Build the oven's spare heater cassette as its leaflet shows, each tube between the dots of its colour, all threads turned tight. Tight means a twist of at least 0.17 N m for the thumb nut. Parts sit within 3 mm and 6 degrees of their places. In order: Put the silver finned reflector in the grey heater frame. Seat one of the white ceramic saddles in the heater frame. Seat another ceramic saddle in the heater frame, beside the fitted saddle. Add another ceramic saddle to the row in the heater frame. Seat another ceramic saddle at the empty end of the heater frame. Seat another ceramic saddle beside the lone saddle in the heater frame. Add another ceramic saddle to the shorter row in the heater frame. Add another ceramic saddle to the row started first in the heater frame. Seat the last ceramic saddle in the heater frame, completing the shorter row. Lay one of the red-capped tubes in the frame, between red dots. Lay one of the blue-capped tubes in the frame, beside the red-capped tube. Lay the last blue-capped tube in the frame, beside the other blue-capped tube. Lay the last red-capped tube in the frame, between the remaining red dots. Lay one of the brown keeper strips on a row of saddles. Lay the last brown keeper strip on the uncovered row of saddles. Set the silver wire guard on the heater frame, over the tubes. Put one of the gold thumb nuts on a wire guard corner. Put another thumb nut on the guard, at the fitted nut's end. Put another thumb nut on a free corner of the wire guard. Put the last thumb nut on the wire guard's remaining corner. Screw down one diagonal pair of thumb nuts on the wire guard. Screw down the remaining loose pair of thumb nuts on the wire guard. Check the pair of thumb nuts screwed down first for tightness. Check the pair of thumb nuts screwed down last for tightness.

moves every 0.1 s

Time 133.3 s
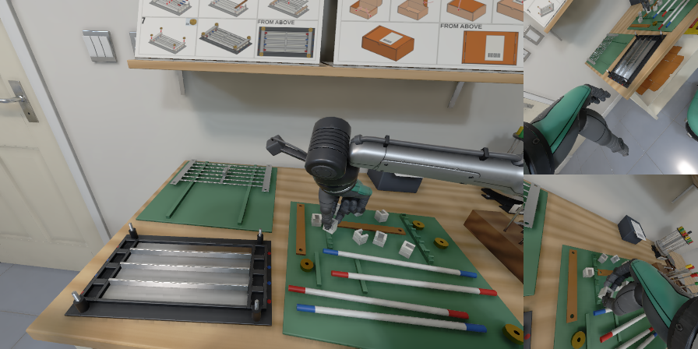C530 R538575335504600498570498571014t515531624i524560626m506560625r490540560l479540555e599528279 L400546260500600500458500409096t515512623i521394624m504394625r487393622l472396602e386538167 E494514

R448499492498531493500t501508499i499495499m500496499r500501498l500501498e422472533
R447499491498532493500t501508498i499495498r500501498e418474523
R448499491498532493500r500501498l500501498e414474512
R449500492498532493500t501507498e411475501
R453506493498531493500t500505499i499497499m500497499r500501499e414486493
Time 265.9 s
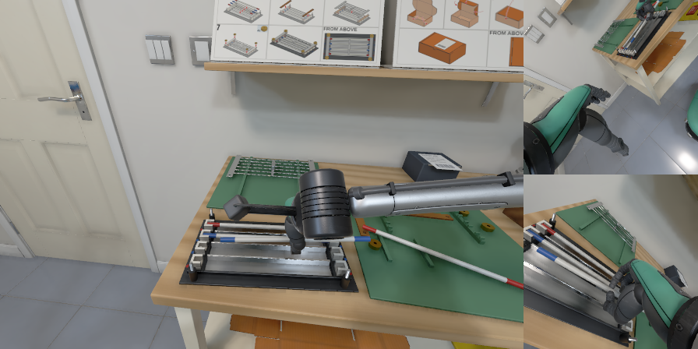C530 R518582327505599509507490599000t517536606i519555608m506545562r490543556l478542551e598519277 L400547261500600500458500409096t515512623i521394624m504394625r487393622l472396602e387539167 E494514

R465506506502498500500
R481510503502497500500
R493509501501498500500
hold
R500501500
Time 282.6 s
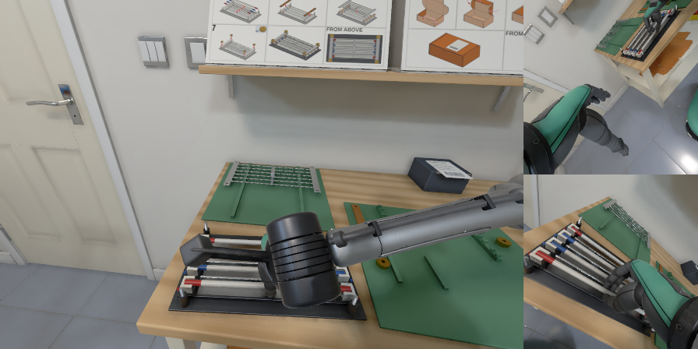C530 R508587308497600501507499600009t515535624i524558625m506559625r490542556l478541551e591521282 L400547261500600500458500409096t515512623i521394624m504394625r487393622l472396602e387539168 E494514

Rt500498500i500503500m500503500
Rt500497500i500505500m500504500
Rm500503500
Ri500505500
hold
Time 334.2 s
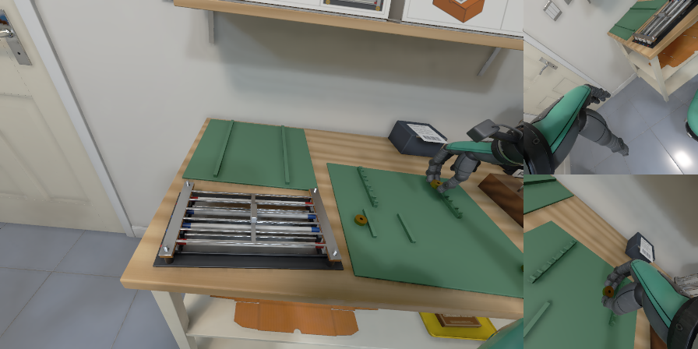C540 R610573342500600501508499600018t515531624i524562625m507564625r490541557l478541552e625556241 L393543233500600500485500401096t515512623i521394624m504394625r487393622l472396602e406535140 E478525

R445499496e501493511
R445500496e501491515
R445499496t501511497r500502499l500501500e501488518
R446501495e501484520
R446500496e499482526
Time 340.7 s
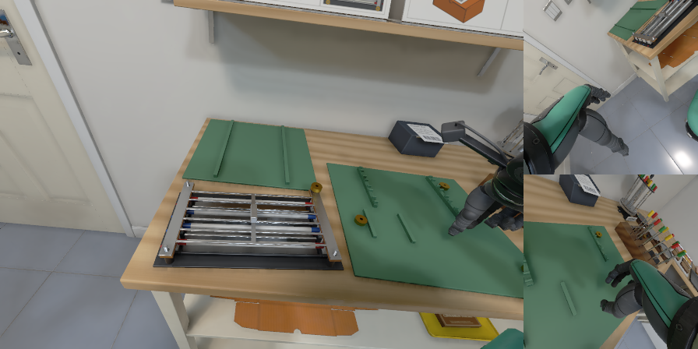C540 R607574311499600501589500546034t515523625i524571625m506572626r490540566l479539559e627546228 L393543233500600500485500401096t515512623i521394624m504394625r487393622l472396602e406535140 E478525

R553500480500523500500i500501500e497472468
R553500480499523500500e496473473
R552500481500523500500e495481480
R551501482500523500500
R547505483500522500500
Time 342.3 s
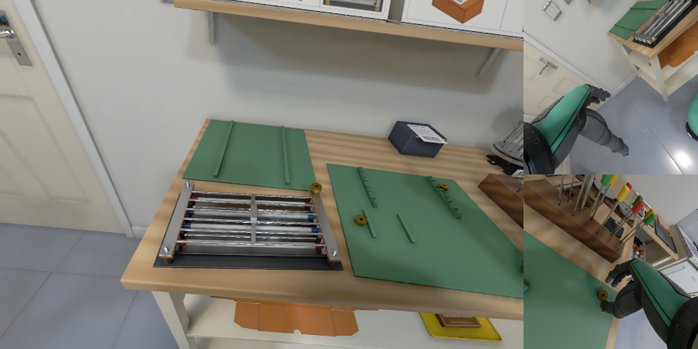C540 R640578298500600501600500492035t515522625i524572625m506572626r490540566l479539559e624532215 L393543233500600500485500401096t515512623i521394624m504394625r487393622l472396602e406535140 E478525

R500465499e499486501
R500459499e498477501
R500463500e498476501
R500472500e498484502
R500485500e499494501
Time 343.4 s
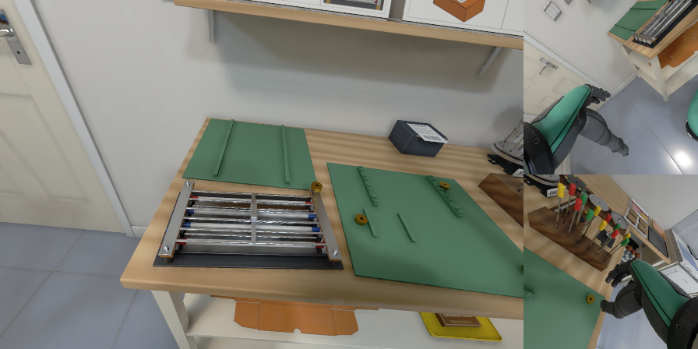C540 R640559299499600501600501493035t515522625i524572625m506572626r490540566l479539559e624523216 L393543233500600500485500401096t515512623i521394624m504394625r487393622l472396602e406535140 E478525

R487508513501496504500e504507511
R479512520501494506500e506512517
R470514527501491508500e507514525
R461515533501488509500e507516531
R452514537502486510500e506518536
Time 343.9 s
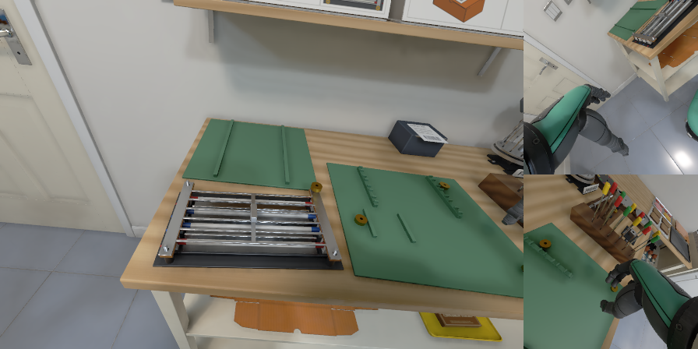C540 R625566312486599502599514508035t515522625i524572625m506572626r490540566l479539559e627529226 L393543233500600500485500401096t515512623i521394624m504394625r487393622l472396602e406535140 E478525

R443512539502484511500e504518542
R435507540502482511500e501514547
R427501539502480510500e498512551
R421496535503479508500e493507554
R417490530503478506500e489500557
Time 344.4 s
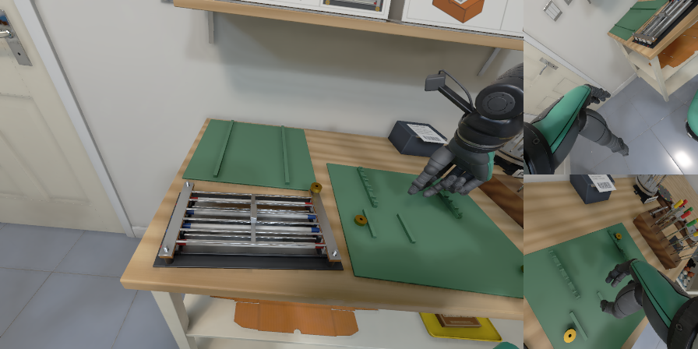C540 R588568332470595497587529541035t515522625i524572625m506572626r490540566l479539559e627536251 L393543233500600500485500401096t515512623i521394624m504394625r487393622l472396602e406535140 E478525

R415486523503477505500e483493556
R416480516503477503500
R419477509503478500500e474482551
R424476502504479498500e471474546 Le501497500
R430476496505481496500e468468538
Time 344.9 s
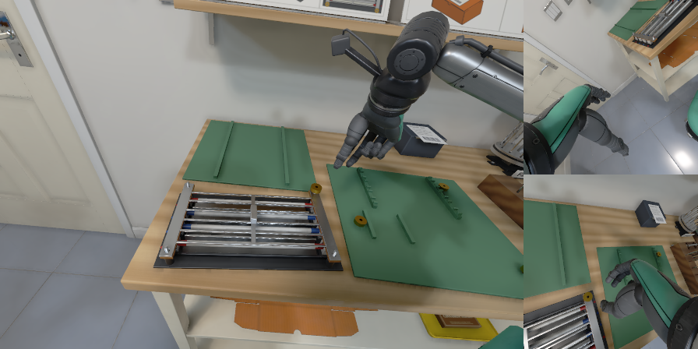C540 R547558338472596490564526572035t515522625i524572625m506572626r490540566l479539559e615528279 L393543233500600500485500401096t515512623i521394624m504394625r487393622l472396602e406534140 E478525

R438477491505482494500e467464531
R445478489505484492500e467463525
R454482488505487492500e468462517
R462484487505489492500e469466512
R469486488505491492500e473469507
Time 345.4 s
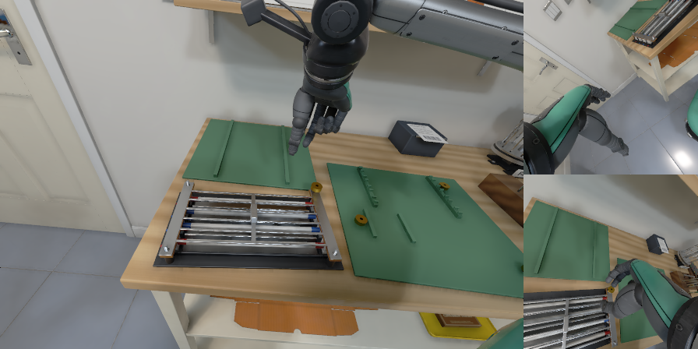C540 R523549333487599493548512587035t515522625i524572625m506572626r490540566l479539559e599509290 L393543233500600500485500401096t515512623i521394624m504394625r487393622l472396602e406534140 E478525

R476489489505493492500e476472503
R482491491504495493500e480475500
R487493492503496494500e484481499
R491495495503497496500e489487499
R495498497e494493499
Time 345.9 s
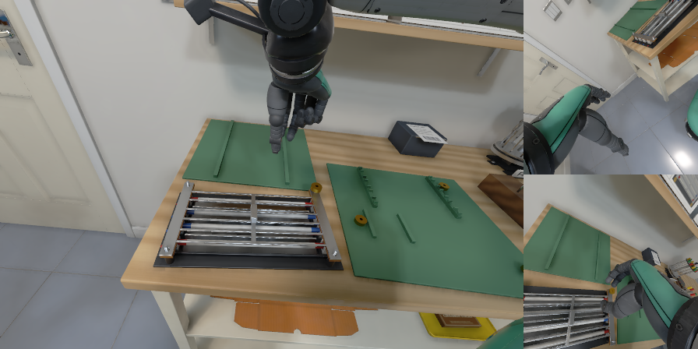C540 R514545329500600500540500591035t515522625i524572625m506572626r490540566l479539559e589498291 L393543233500600500485500401096t515512623i521394624m504394625r487393622l472396602e406534140 E478525

hold
R500499500500500500500
hold
hold
R510502502500499500500
R523505505
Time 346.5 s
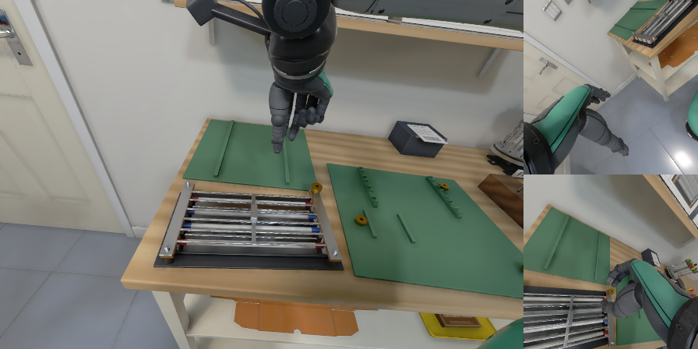C540 R515545329500600500540500592035t515522625i524572625m506572626r490540566l479539559e589498291 L393543233500600500485500401096t515512623i521394624m504394625r487393622l472396602e407534140 E478525

R537509509500498500500
R546511511500497500500
R550512512500496500500
R551511513500496500500
R551512513500497500500e535546477
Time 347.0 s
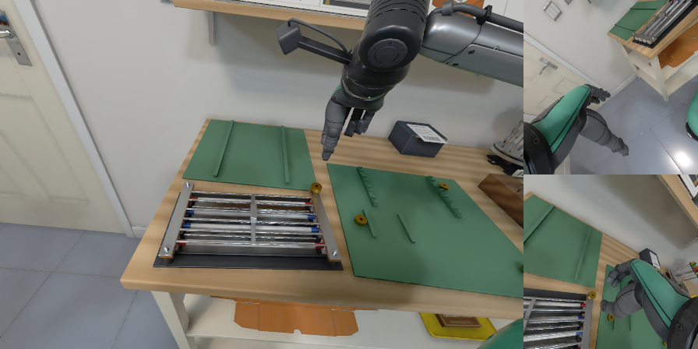C540 R540551335500600500534500594035t515522625i524572625m506572626r490540566l479539559e609514282 L393543233500600500485500401096t515512623i521394624m504394625r487393622l472396602e406534140 E478525

R552512513500497500500
R552512513500497499500
R551511513500496499500
R551512512500496499500
R552512512500497500500
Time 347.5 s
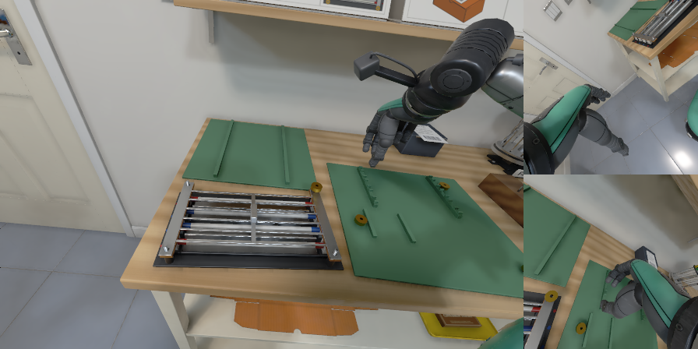C540 R568557342500600500528500596035t515522625i524572625m506572626r490540566l479539559e622535267 L393543233500600500485500401096t515512623i521394624m504394625r487393622l472396602e406534140 E478525

R552511513500497500500
R551512513500497500500e506524476
R551511513500496500500e504522479
R551511513501496500500e502519482
R551512513501497499500e502514484
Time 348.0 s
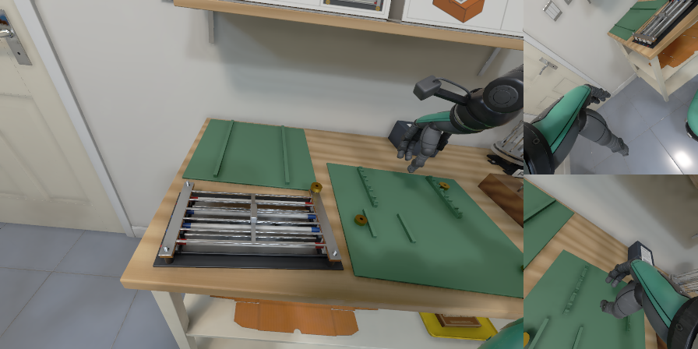C540 R595563348500600500522500597035t515522625i524572625m506572626r490540566l479539559e625547255 L393543233500600500485500401096t515512623i521394624m504394625r487393622l472396602e406534140 E478525

R551512513501497499500e501510488
R551512513500497500500e500507493
R552511513500496500500e500504495
R552511513500496499500e500501498
R551512513501497499500e500499501
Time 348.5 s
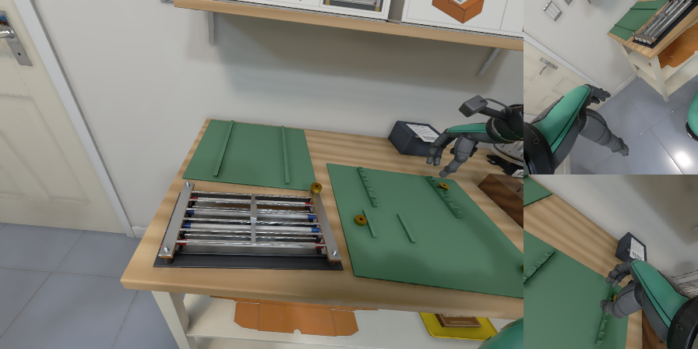C540 R622570354500600499516501599035t515522625i524572625m506572626r490540566l479539559e625550252 L393543233500600500485500401096t515512623i521394624m504394625r487393622l472396602e406534140 E478525

R548513513501497500500e500497503
R543515511500496500500e499498506
R528518507500495499500
R513519503501495499500
R503514501
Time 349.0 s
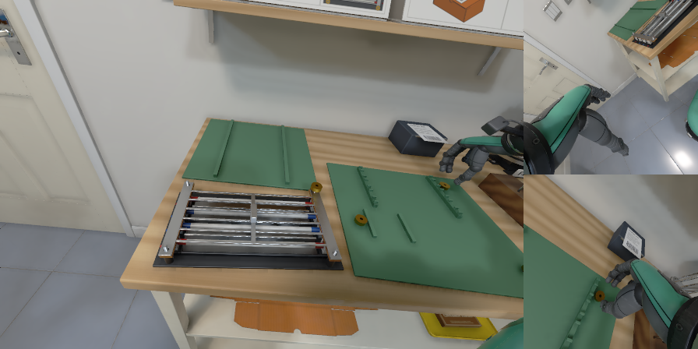C540 R637578358500600500509500600035t515522625i524572625m506572626r490540566l479539559e625549253 L393543233500600500485500401096t515512623i521394624m504394625r487393622l472396602e406534140 E478525

R500506500500499500500
R499500500500499500500
hold
hold
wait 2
R499507500501500500500
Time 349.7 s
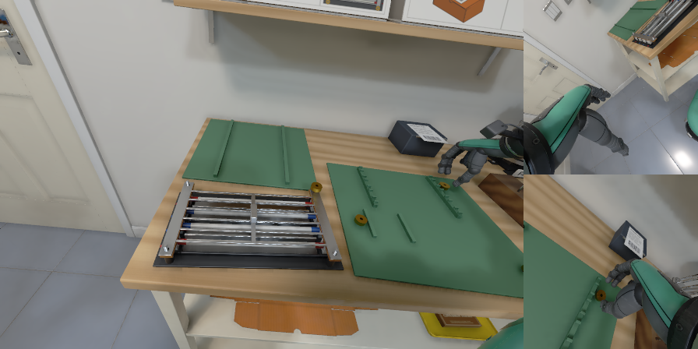C540 R637579358501600500508500600035t515522625i524572625m506572626r490540566l479539559e625549253 L393543233500600500485500401096t515512623i521394624m504394625r487393622l472396602e406534140 E478525

R498513500
R499517499501501501500
R500515500t500504500i500497500m500496500
R500510500t500506500i500495500m500494500
Ri500495500
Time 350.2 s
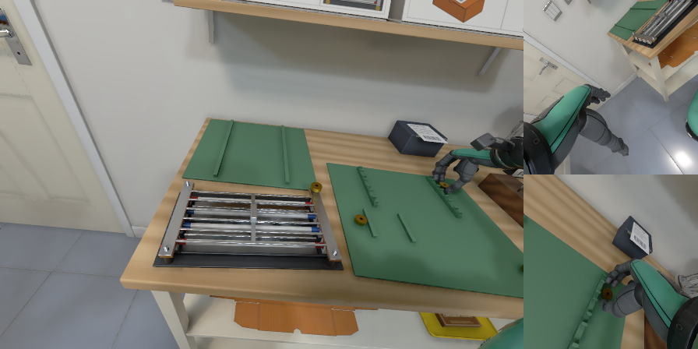C540 R637586358500600501509499600030t515525625i524570625m506569626r490540566l479539559e625551251 L393543233500600500485500401096t515512623i521394624m504394625r487393622l472396602e406534140 E478525

Rt500505500i500495500m500494500
Rt500505500i500495500m500494500
Rt500505500i500495500m500494500
Rt500500499i500495500m500499499
Ri500495500
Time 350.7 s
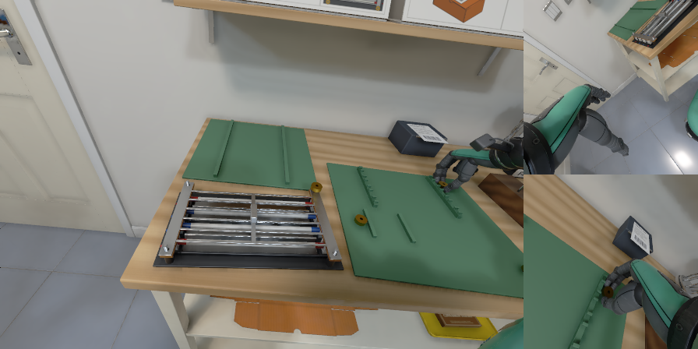C540 R636586358500600501509499600019t515529625i524563626m506563626r490540566l479539559e625551251 L393543233500600500485500401096t515512623i521394624m504394625r487393622l472396602e406534140 E478525

Rt500500499i500494500
Rt501505499i500499499m500497499
Rt501511498i500498498m500495498r500500498l500500499
Rt502515497i499497498m500493498r500500497l501500497
R500497500i499495499
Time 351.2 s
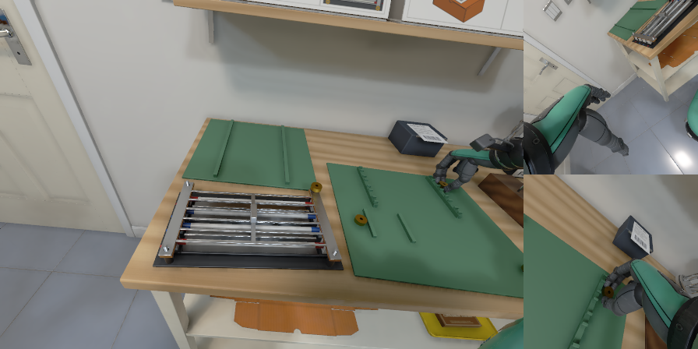C540 R637586358500600501509499600017t515530624i524561625m506563625r490540564l479539558e625551251 L393543233500600500485500401096t515512623i521394624m504394625r487393622l472396602e406534140 E478525

R500488499t500508498i499496499m500495498r500500497
R499477499500499500500m500494498r500500497l500500497
R492469494500495499500e500499502
R482469488500489499500r500500497
R469479480500480500500t500510498r500501497l500501498e501504490
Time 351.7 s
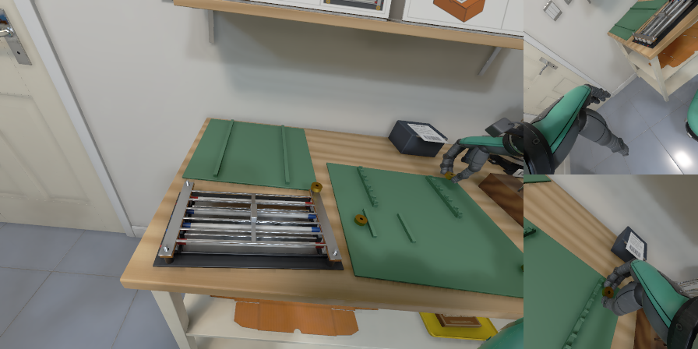C540 R633575355500600502501498600017t515529624i524561625m506562625r490540560l479539554e625551251 L393543233500600500485500401096t515512623i521394624m504394625r487393622l472396602e406534140 E478525

R459491474499474500500t500511497m500494498e502503484
R455499470499471500500t500512497i499496499r500501498l500501498e501507482
R454501470499470500500r500501498l500501498e499511486
R453500470500469500500t501512497m500493497e498512489
R452500470500469500500i499495498r499501499l500501499e498509492
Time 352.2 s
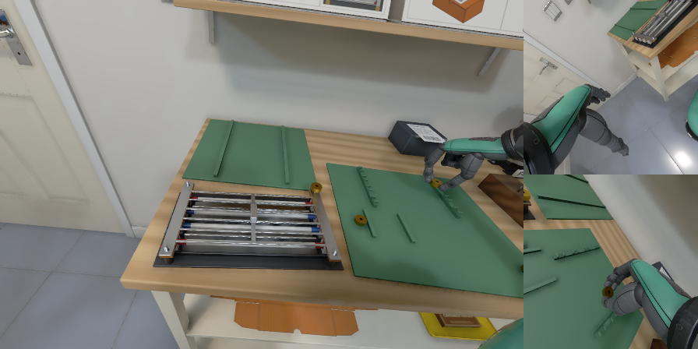C540 R611573342501600502454499589017t515530624i523561625m506563626r490541557l478541551e625555244 L393543233500600500485500401096t515512623i521394624m504394625r487393622l472396602e406534140 E478525

R453501469499470500500r499501499e499505494
R453500470499470500500e499504497
R453501470499470501500e499503499
R453500470499469501500e499502503
R453501469499469500500e500499504
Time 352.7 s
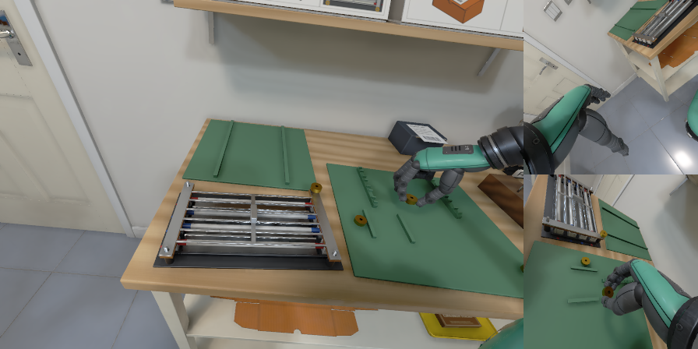C540 R586573327501600502415500553017t515530624i523561625m507562625r490542556l478541551e624557242 L393543233500600500485500401096t515512623i521394624m504394625r487393622l472396602e406534140 E478525

R453500470499470500500e501496507
R453500470499470500500e501495510
R453501469499470500500e501492513
R453500470499470501500e500490518
R453500470499470501500e501482521
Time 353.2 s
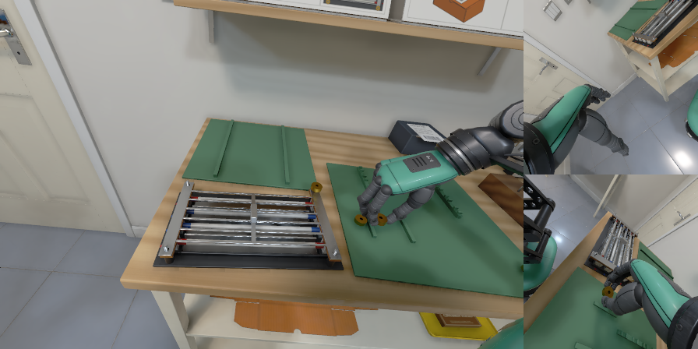C540 R562573312501600502400501502017t515530624i523561625m507562625r490542556l478541551e625554247 L393543233500600500485500401096t515512623i521394624m504394625r487393622l472396602e406534140 E478525

R454500470499470500500e501475525
R456501472499472500500
R465501478499478500500
R476502485499485501500
R487501491500492501500
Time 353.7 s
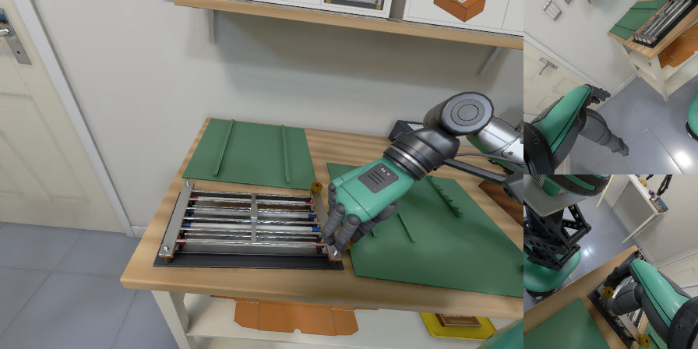C540 R543573300501600501408501461017t515530624i523561625m507562625r490542556l478541551e624542259 L393543233500600500485500401096t515512623i521394624m504394625r487393622l472396602e406534140 E478525

R495500496500496501500t500508498i500498500r500501500
R498500499
hold
hold
hold
hold
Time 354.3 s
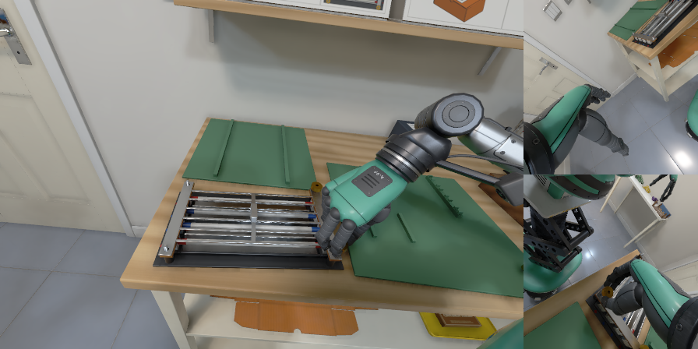C540 R541573299500600501409501457017t515530624i524561626m507562625r490543556l478541551e624542261 L393543233500600500485500401096t515512623i521394624m504394625r487393622l472396602e406534140 E478525

R501498500499500501500
R501498501498500503500
R501500501
R500504500
R500505500
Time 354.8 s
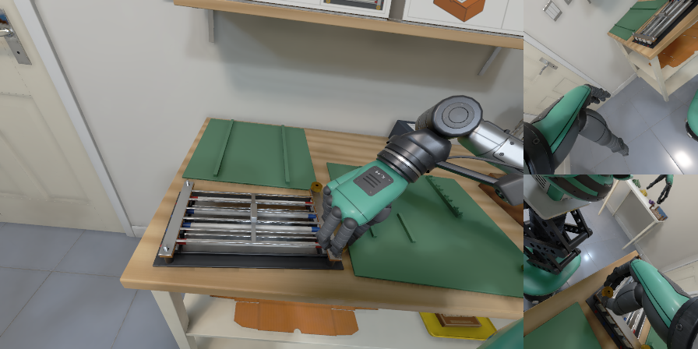C540 R541574299497600500409497458017t515530624i524561626m507562625r490543556l478541551e624542260 L393543233500600500485500401096t515512623i521394624m504394625r487393622l472396602e406534140 E478525

R500504500
R500502500
R500502499
R500503499
R500503500
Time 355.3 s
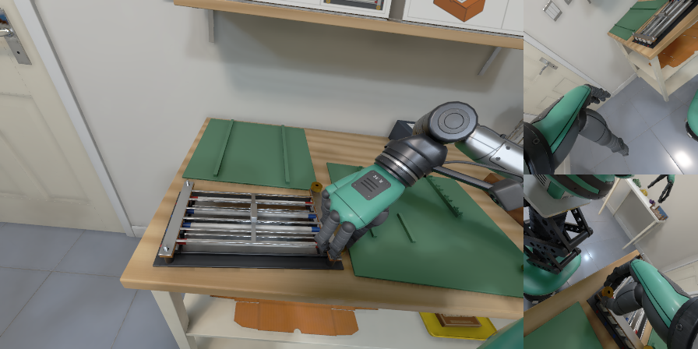C540 R541575299497600500410497458017t515529624i524561625m507562625r490543556l478541551e624542259 L393543233500600500485500401096t515512623i521394624m504394625r487393622l472396602e406534140 E478525

R500502500
hold
hold
hold
R500501500
R500503500t499506498i500498499m499495498
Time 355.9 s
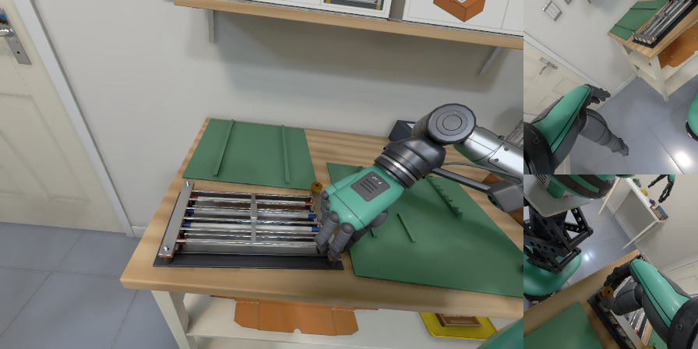C540 R541576299497600500410498458017t515529624i524561625m507562625r490543556l478541551e624542259 L393543233500600500485500401096t515512623i521394624m504394625r487393622l472396602e406534140 E478525

Rt500502500i500499500m500498500
Rt500499500i500501500m500501500
Rt500499500i500502500m501502500
Rt500499500i500503500m500502500
Rt500498500i500503500m500503500
